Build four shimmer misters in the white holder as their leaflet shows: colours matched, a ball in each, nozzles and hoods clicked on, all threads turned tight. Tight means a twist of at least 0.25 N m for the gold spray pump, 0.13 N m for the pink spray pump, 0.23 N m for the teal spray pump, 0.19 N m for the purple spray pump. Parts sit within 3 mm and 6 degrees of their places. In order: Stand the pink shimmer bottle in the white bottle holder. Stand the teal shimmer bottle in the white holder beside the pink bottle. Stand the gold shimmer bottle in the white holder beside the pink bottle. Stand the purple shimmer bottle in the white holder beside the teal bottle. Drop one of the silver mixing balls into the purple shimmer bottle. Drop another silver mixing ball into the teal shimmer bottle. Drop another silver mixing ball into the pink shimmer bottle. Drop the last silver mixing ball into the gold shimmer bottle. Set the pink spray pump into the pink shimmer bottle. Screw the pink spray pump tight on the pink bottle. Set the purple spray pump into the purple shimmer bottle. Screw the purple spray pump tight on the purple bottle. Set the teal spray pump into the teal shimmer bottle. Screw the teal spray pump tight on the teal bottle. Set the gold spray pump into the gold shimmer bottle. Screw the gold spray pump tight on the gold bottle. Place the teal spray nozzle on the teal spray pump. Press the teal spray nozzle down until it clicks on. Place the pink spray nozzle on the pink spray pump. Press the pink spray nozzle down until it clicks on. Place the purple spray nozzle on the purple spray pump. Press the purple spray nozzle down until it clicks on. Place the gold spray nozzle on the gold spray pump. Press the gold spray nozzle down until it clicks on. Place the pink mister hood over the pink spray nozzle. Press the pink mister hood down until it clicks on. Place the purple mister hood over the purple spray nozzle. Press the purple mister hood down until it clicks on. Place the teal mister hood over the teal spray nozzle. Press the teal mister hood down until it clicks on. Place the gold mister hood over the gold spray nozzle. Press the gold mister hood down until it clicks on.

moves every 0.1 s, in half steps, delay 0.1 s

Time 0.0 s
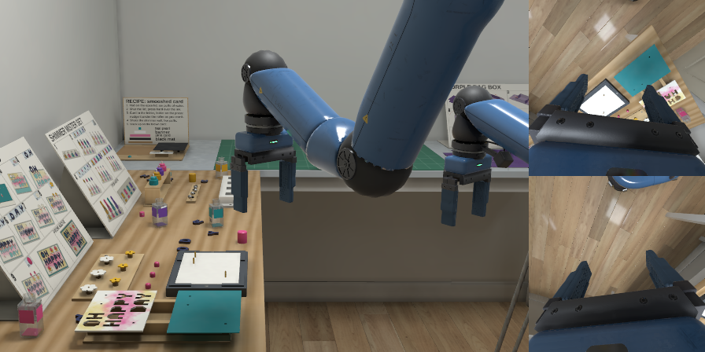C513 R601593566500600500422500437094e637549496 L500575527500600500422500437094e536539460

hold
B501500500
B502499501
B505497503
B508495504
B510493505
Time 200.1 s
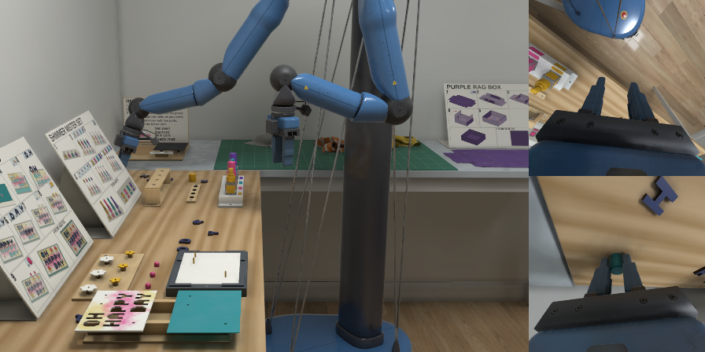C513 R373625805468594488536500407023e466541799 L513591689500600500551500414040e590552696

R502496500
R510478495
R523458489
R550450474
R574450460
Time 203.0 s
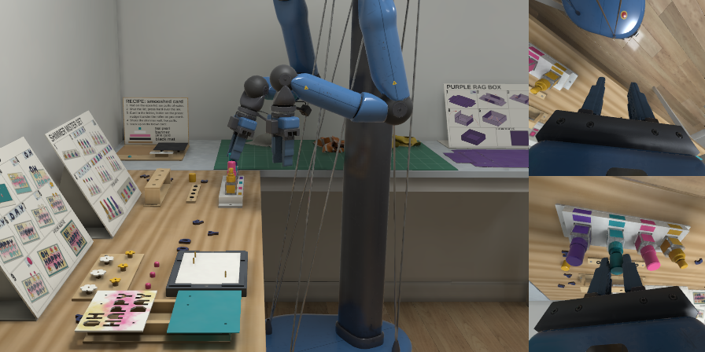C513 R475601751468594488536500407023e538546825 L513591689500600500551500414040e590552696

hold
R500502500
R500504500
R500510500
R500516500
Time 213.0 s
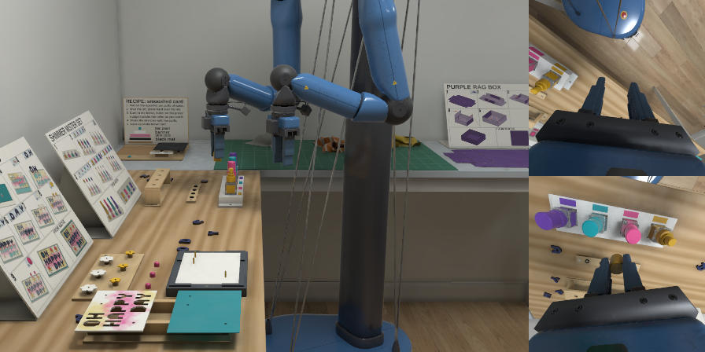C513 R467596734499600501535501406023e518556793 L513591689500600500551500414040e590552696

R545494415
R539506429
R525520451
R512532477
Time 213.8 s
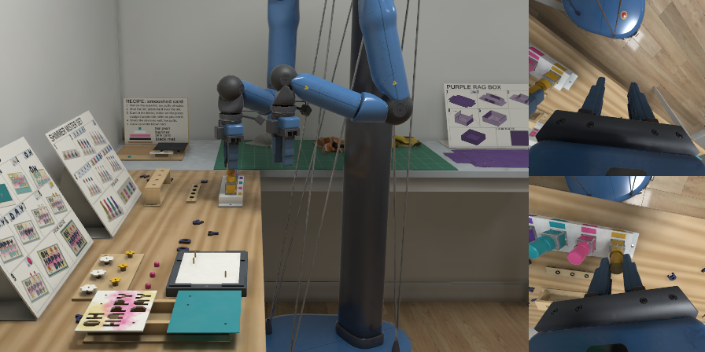C513 R476601718500600500535500406023e513556787 L513591689500600500551500414040e590552696

hold
hold
R500500500
R500504500
R500512500
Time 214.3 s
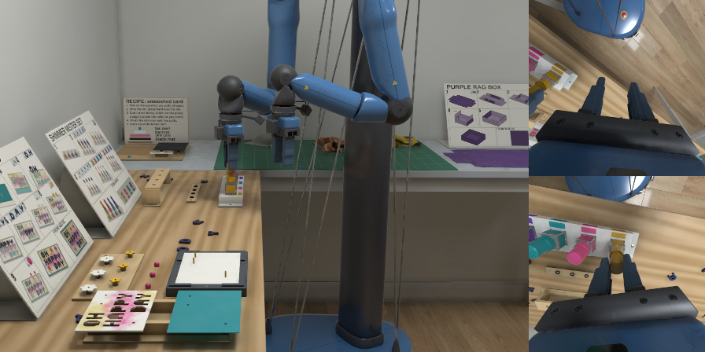C513 R476601718500600500535500406023e513556787 L513591689500600500551500414040e590552696

R500518502
R500512502
hold
hold
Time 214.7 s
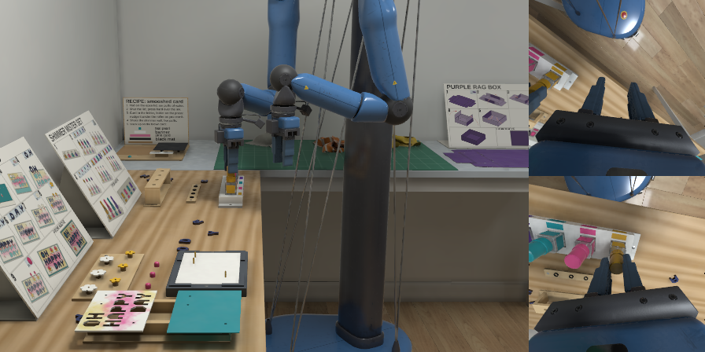C513 R476604718500600500535500406023e514556787 L513591689500600500551500414040e590552696

R500500500500500500510
R500500500500500500507
hold
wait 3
R500492498
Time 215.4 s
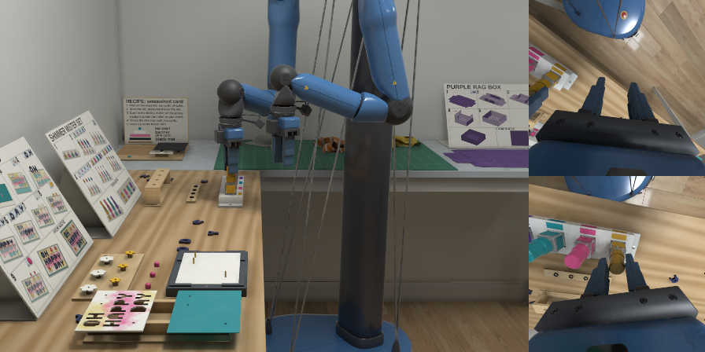C513 R476604718500600500535500406030e514556787 L513591689500600500551500414040e590552696

R500476498
R500472500
R500480500
R500488500
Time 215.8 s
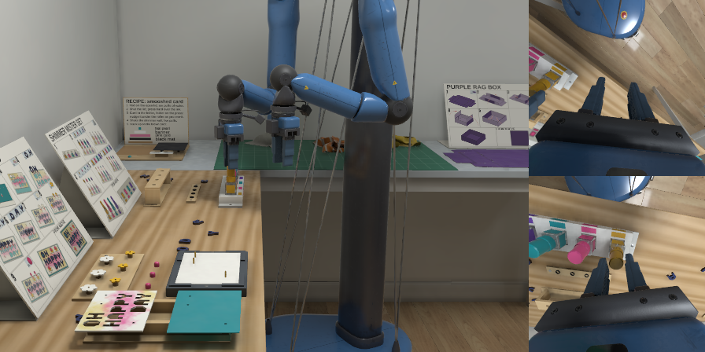C513 R476600718500600500535500406030e513556787 L513591689500600500551500414040e590552696

hold
hold
hold
R500500500500500500470
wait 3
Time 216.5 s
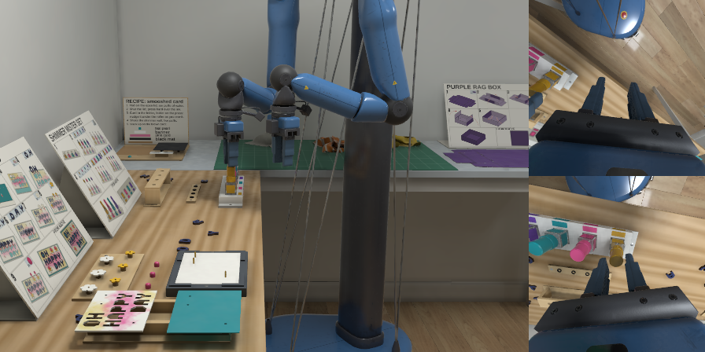C513 R476598718500600500535500406030e513556786 L513591689500600500551500414040e590552696

hold
hold
hold
hold
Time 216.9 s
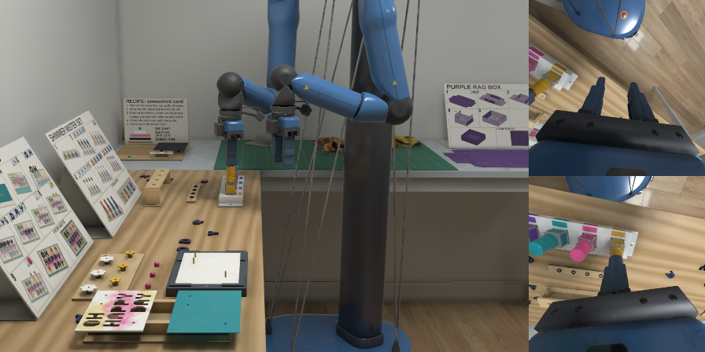C513 R476598718500600500535500406000e513556786 L513591689500600500551500414040e590552696

R500504502
R500510502
R500514500
R500518500
R500524502
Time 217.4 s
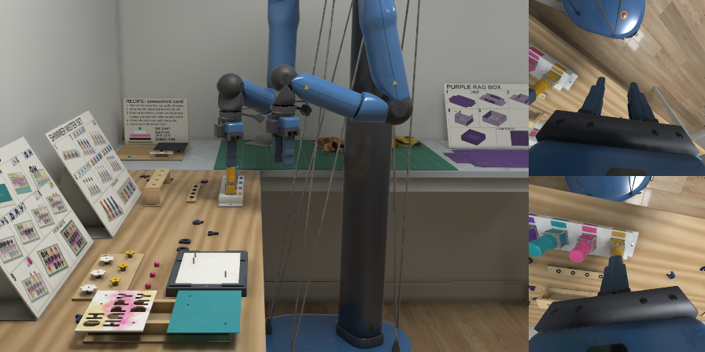C513 R476600718500600500535500406000e513556787 L513591689500600500551500414040e590552696

R500528502
R500528502
R500528502
R500518502
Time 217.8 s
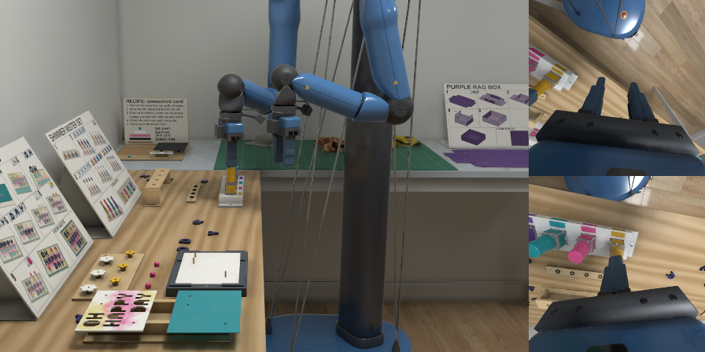C513 R476600717499600499535500406000e513556787 L513591689500600499551500414040e590552696

R500500502
R500492502
hold
hold
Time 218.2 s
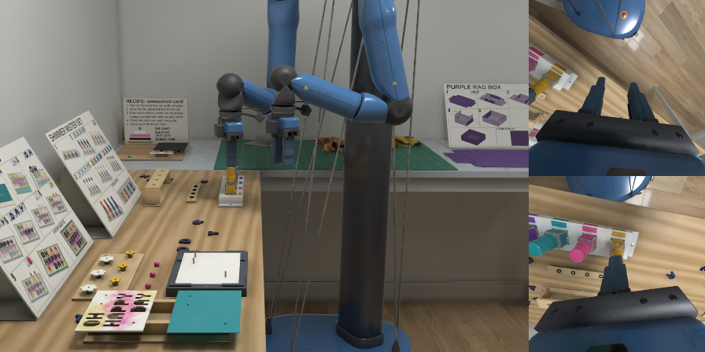C513 R476599718500600500535500406000e513556787 L513591689500600500551500414040e590552696

hold
R500498502
R498496500500500500540
R498484498
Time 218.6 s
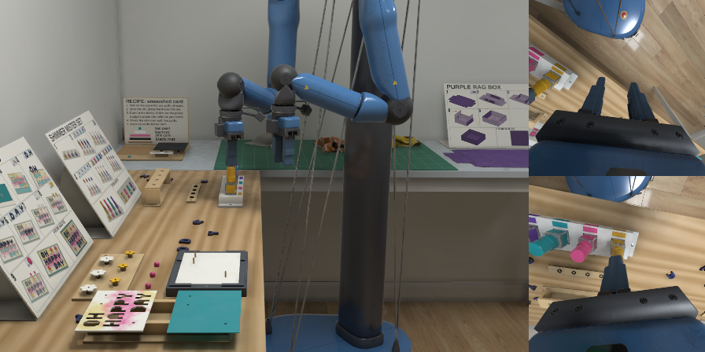C513 R476598718500600500535500406000e513556787 L513591689500600500551500414040e590552696

R500470498498498502500
R498466498495494511500
R496466498494492517500
R496468500492492519500
